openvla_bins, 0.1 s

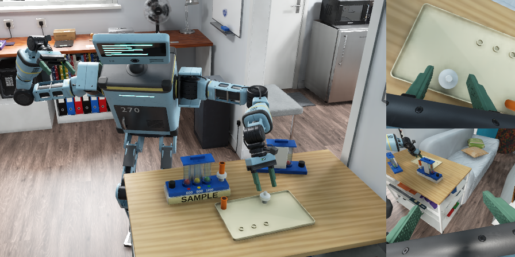R -574 -247 1686, 64 67 -37, -59 12 -80, 110. L 288 226 1525, 22 97 -5, -91 19 -37, 60. Base. Camera 975, 1 -89 -46

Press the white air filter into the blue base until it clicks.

128 128 128 128 128 128 255 128 136 132 128 128 128 139 128 128 128
